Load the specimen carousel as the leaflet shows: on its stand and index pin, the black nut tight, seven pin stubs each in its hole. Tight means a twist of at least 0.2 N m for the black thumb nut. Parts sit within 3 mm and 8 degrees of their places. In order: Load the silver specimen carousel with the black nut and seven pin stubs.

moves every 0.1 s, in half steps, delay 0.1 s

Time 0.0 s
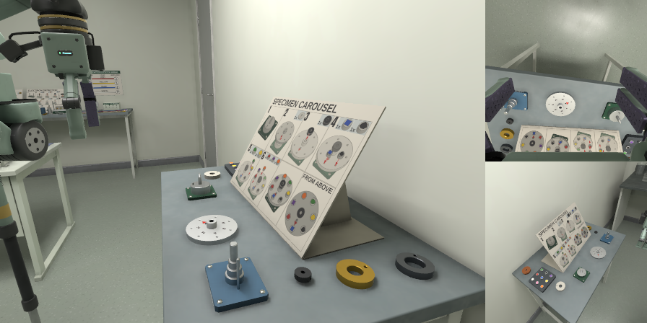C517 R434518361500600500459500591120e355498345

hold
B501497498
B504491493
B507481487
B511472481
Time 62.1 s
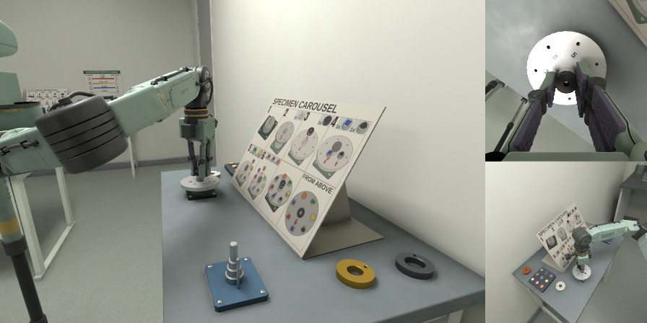C517 R470558430499600500586501449024e443516347

R504500498498596498500e488462497
R504500498498614498500
R504500498498616498500e484458499
R504500498498616498500
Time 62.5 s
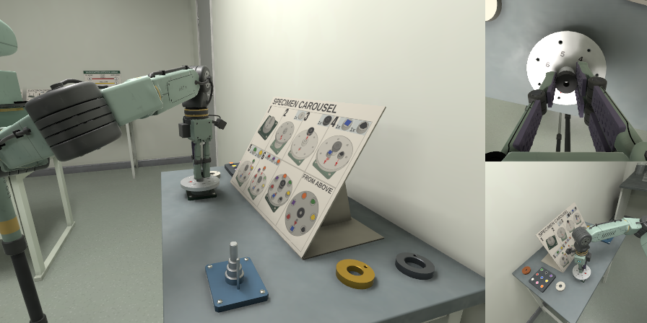C517 R470558430499600500543500410024e441511346

R504500498498616498500e482452503
R504498498498616500500e490470503
R504498498498616500500e496484504
R504498498496614500500e502500502
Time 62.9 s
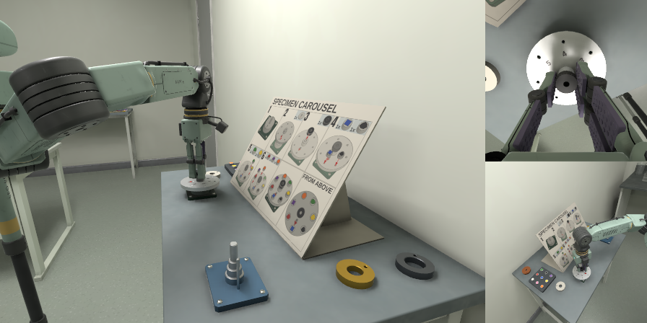C517 R470558430499600501464500407024e438504346

R504498500496616500500e502498504
R504498500496618500500
R504498500498616500500e502498504
R504498500498616500500e502502502
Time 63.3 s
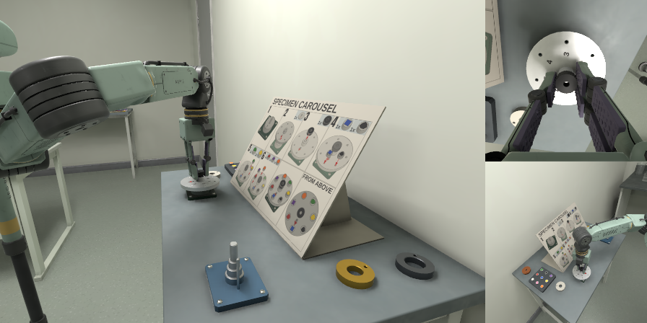C517 R470558430499600500408499460024e438503346

R504498500498614500500e506510502
R504498500498616500500
R504498500498616498500e502500502
R504498500498616498500
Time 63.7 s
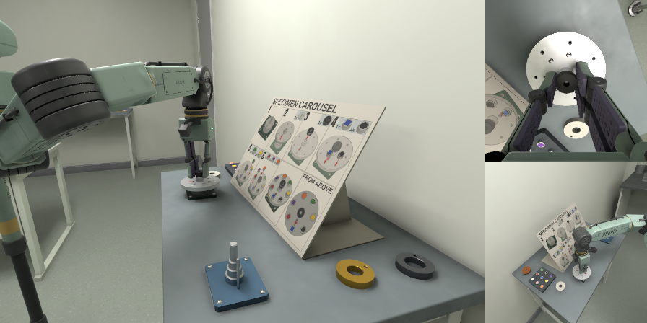C517 R470558430499600500407499537024e438504346

R504498500500616498500e498498498
R504498500498618498500e498494500
R504498500498618498500e502504500
R504498500498618498500e502500502
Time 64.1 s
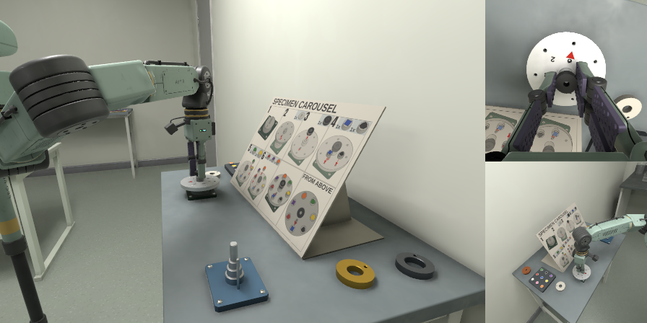C517 R470558430499600500462500592024e438503346

R506498500498616498500
R506498500498614498500e500496504
R506498500498614498500e502500504
R506498500498616498500e506508504
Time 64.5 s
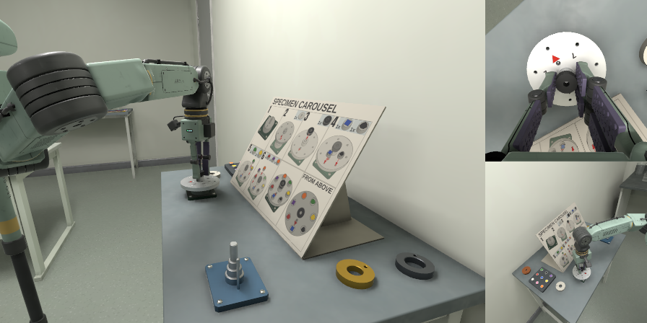C517 R470558430499600500540500592024e438503346

R506498500496616498500
R506498500496616500500
R506498500498608500510
R506498500500572498500e494488502
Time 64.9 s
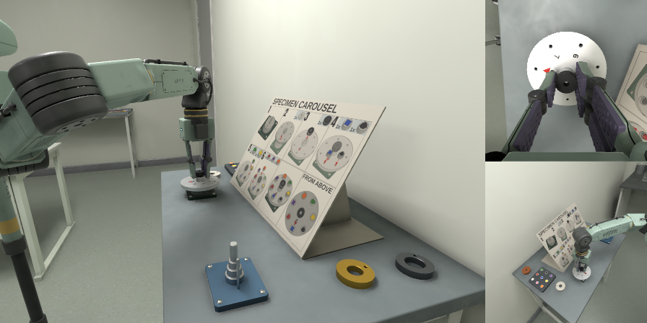C517 R470558430499600500589501545024e437501346

R504498498498532500500
hold
R500500500500498500500
R500500500500484500500
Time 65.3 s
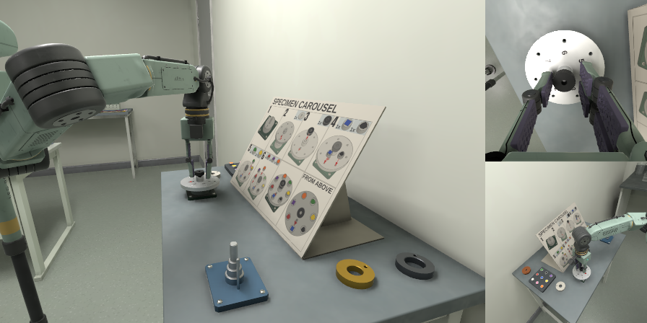C517 R471558430499600499600501504034e437500347

R500502500500466500500
R500502500500434500500
R500500500500406500500e514534497
R500500500502388500500
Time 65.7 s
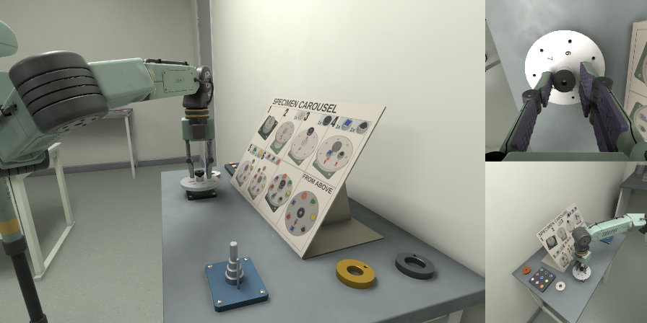C517 R471558430499600499596501527034e438503346

R500500500500388500500e514538499
R500500500500388500500
R500500500500386500500e514534505
R500500500500388502500e504504504
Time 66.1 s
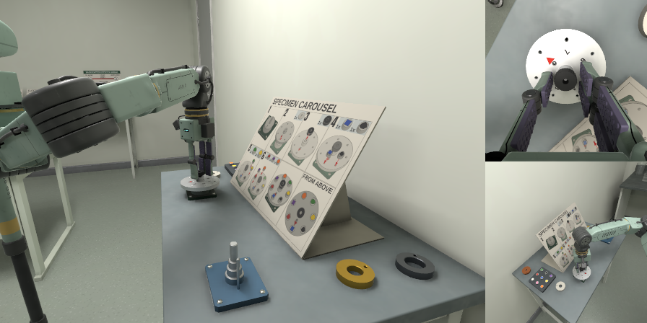C517 R471558430500600500548500588034e441511346

R500502500500386502500e500496502
R500500500500388500500e502502502
R500500500500388500500e500498500
R500500500500388500500e502504500
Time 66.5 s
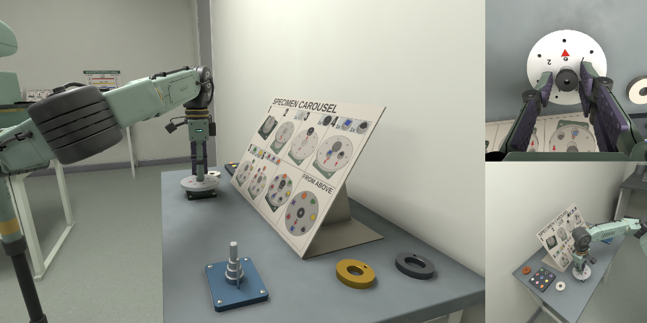C517 R471558430499600500471500596034e442513346

R500500500500386500500e498498498
R500500500502386500500e498500498
R500500500500388500500e500500500
R500500500500388502500e498492500
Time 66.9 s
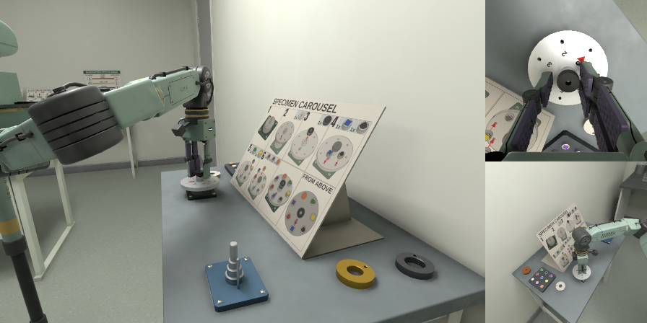C517 R471558430500600500411500545034e442513346

R500500500500388502500e502502502
R500500500500388500500e500500500
R500500500502388500500e500502500
R500500500500386500500e502506500
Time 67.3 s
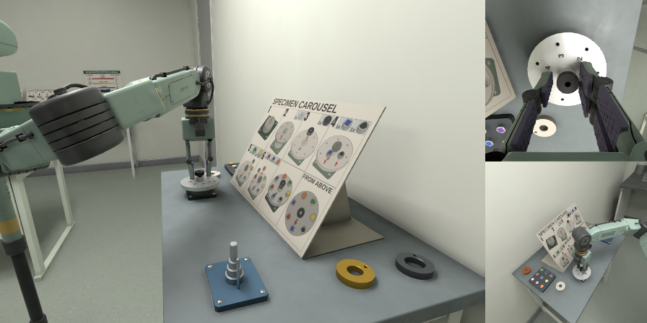C517 R471558430499600499402499479034e442513346

R500500500500386500500e498496498
R500500500500388500500e500498502
R500500500500388502500e496492496
R500500500502386502500e498498498
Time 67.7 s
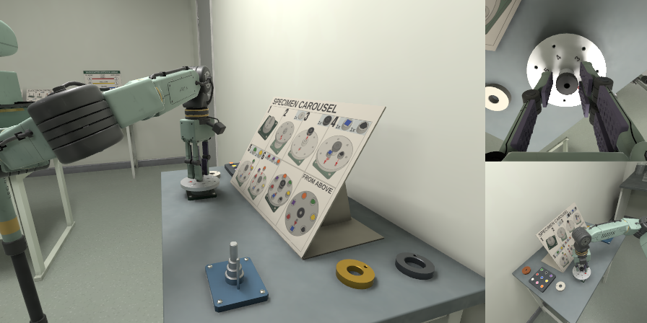C517 R471558430500600499448499415034e442513346

R500500500502386500500e502508500
R500500500500386500500e500500500
R500500500500388500500e500498502
R500500500500388500500e504512502
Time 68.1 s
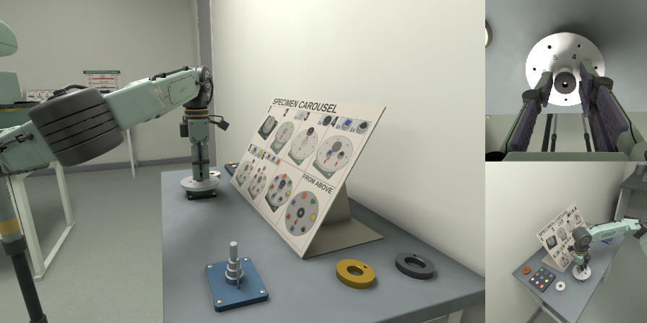C517 R471558430500600500525500403034e442513346

R500500500502394502500
R500502500500430502500
R500500500500472500500
hold
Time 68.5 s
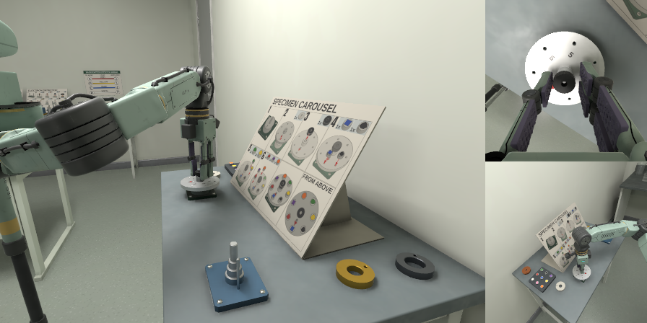C517 R471558430499600500586501448034e443517347

R500500500500500500466
hold
hold
hold
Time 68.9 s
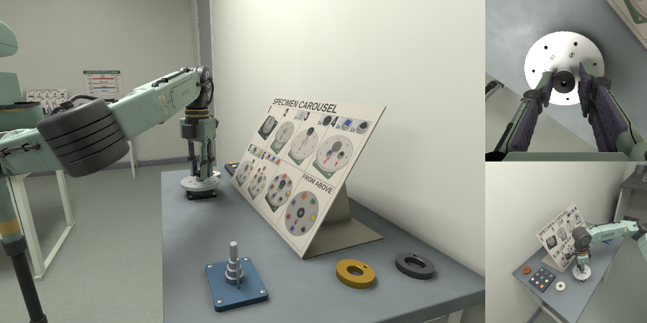C517 R471558430499600500587500451032e443517347

hold
hold
hold
hold
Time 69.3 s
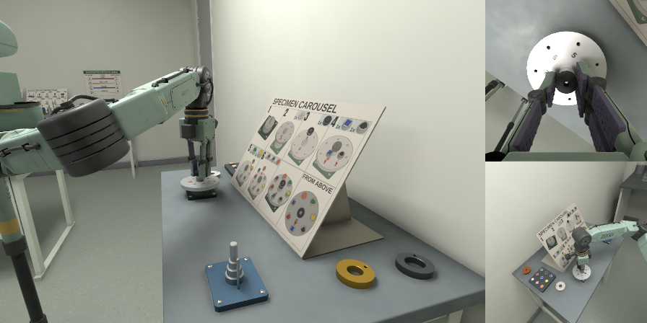C517 R470558430499600500587501451024e443518347

hold
hold
R506500498500516498500e496488498
R506500498500536498500
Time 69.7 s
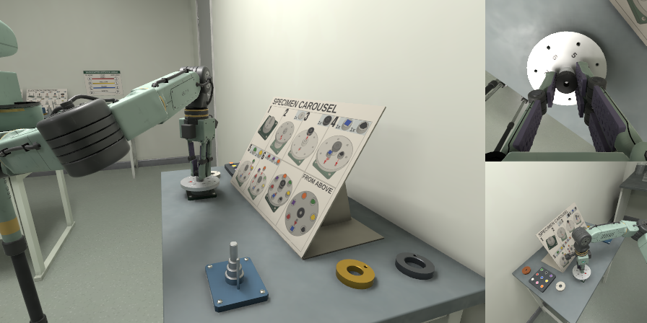C517 R470558430499600500587501451024e443518347

R506500498498566498500e492474497
R506500498498592498500
R504500498498606498500e486462497
R504498498498608498500
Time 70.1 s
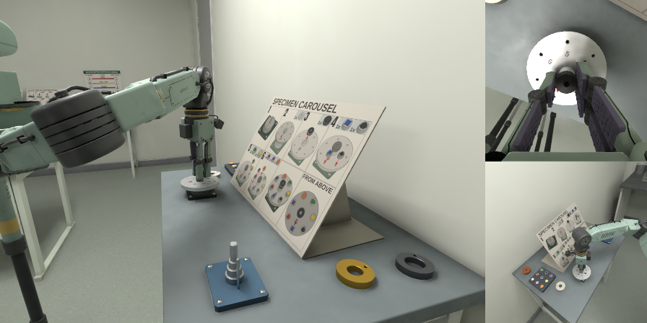C517 R470558430499600500561501420024e442514346

R504498498498608498500e484456501
R504498498498608498500
R504498498496606498500e484454505
R504498498496610500500e496480506
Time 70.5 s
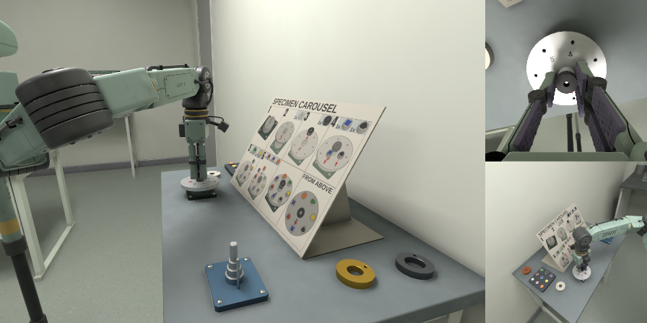C517 R470558430499600501500501400024e439506346

R504498498496610500500
R504498498498606500500e502500502
R504498500498608498500e500498500
R504498500498608500500
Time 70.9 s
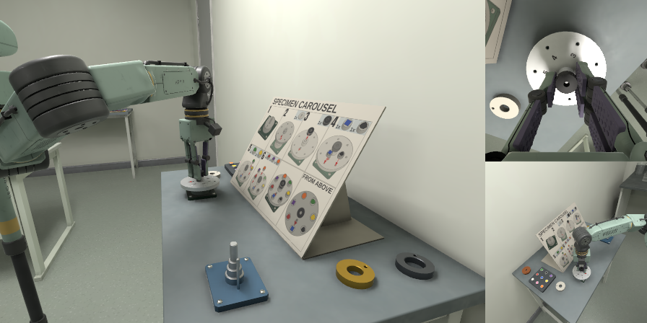C517 R470558430499600500432500427024e438503346

R504498500498608500500e502500504
R504498500498610500500
R504498500498606500500e504506502
R504498500498608500500
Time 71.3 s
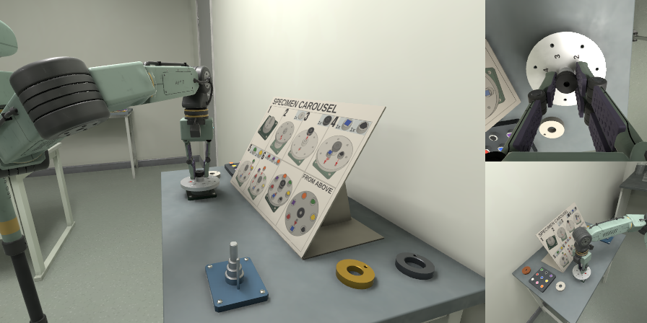C517 R470558430499600500400499501024e438503346

R504498500498610498500e502502500
R504498500500606498500e500500500
R504498500500582498500
R504498500500558498500
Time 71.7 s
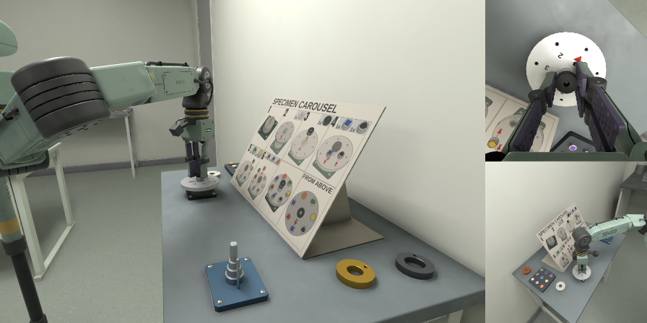C517 R470558430499600500427499568024e438504346

R506498500500546498500
R506498500498542498500e502502502
R506498500498542498500e508516501
R506498500498540498500
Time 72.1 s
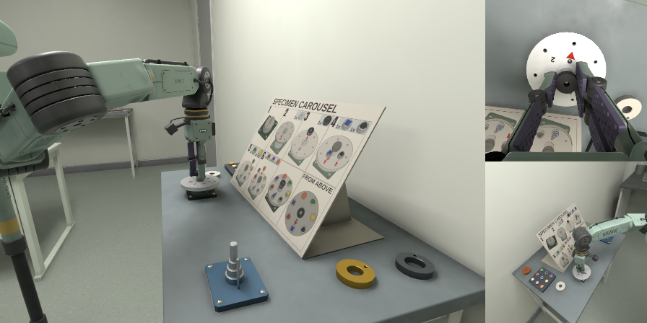C517 R470558430499600500455499589024e438503346

R506498500500542498500
R506498500500540498500
R506498500500532498500
R506498500500522498500
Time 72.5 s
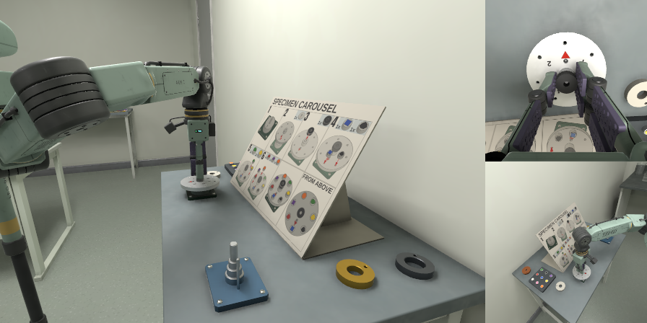C517 R470558430498600500478500597024e438504346

R506498500500518498500
R506498500500518498500
R506498500500516498500e502500502
R506498500498516498500e504506502
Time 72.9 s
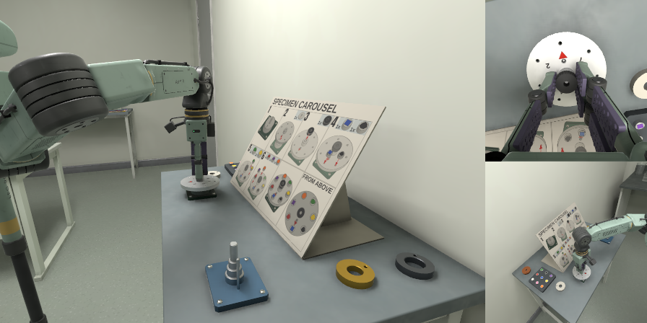C517 R470558430498600500492500600024e438503346

R506498500498516498500
R500500500500500500500
hold
hold
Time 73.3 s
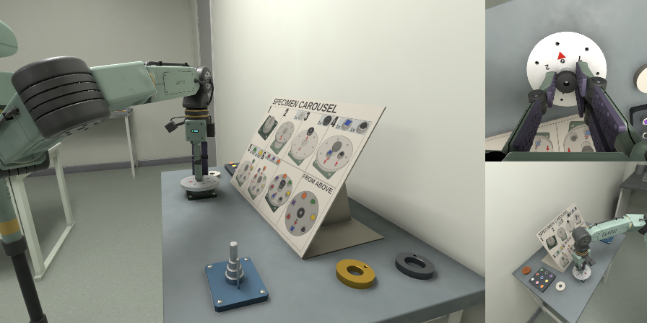C517 R470558430498600500499500600024e438504346

hold
hold
R500500500500498500510
hold
hold
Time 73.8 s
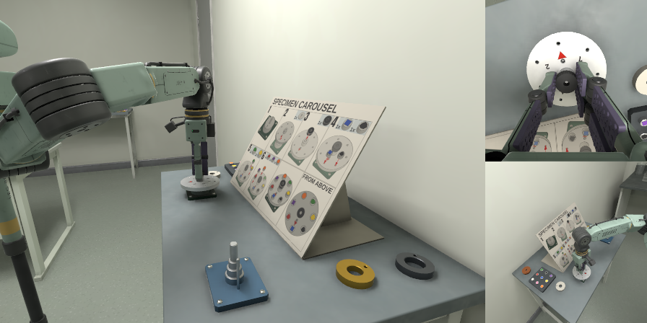C517 R470558430498600500497500600025e438504346

hold
hold
R500490500
R500474500500500500493e494482502
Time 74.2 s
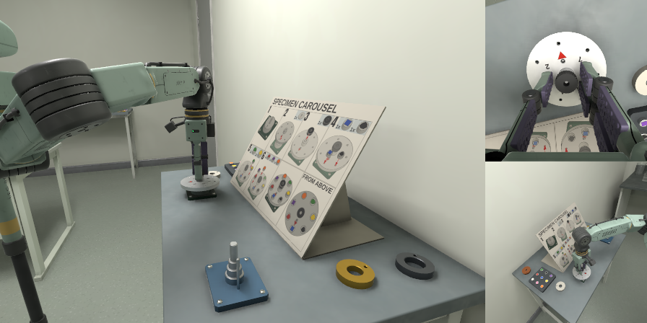C517 R470558430498600500496500600034e438504346

R503456512e499474514
R506444528500498500500e508470530
R512454555500492500500e526478552
R520474581500488500500e541486573
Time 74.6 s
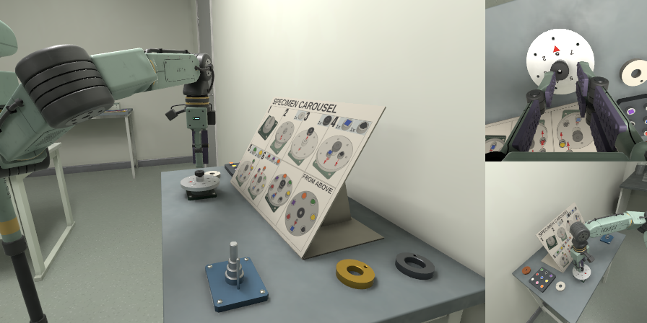C517 R471550433499600500496500600027e439500349

R533492598500484500500e550496591
R545500597500482500500e549504595
R556500592502482500500e545510599
R564502586502482498500e536512594
